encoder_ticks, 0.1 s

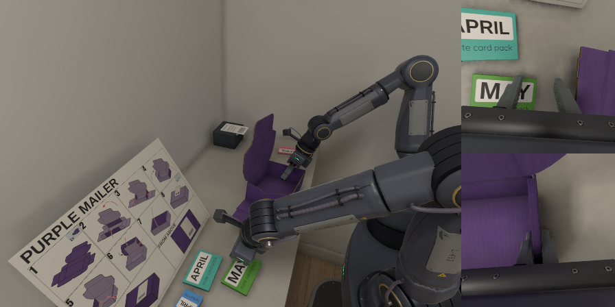R joints 1 15 13 119 -29 29 31, 449 -143 25, 37 21 -91, 3 -98 -21, 9. L joints -46 14 -61 115 23 37 -27, 449 240 43, 37 -26 -89, 2 -96 29, 47. Torso joints 351. Base. Camera 261 641 628, 40 -74 -54, -88 -48 0
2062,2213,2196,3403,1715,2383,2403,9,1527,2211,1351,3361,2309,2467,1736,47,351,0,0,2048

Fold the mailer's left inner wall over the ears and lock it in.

2063,2214,2197,3403,1717,2381,2401,0,1496,2211,1343,3365,2298,2462,1765,47,352,0,0,2048
